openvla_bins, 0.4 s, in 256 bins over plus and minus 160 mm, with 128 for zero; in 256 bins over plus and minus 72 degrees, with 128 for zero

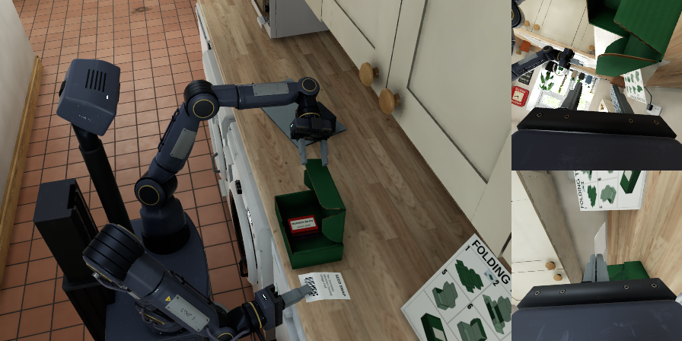R 118 287 1106, 90 -34 29, 4 72 70, 0. L 164 -28 1299, 6 92 -37, 96 5 29, 52. Base. Camera 1164, -5 -72 -69

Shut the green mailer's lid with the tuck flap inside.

128 128 128 128 128 128 0 155 124 132 128 128 128 122 128 128 128
